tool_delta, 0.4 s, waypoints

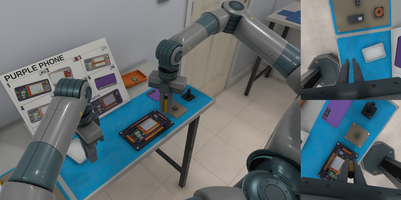R 63 618 643, 0 100 0, 93 0 -37, 14. L -184 606 422, 0 100 0, -69 0 73, 13. Base. Camera 1545, 0 66 75, 100 0 0

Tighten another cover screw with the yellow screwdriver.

R500500506500500621486 L500500500501500499500 B500500500
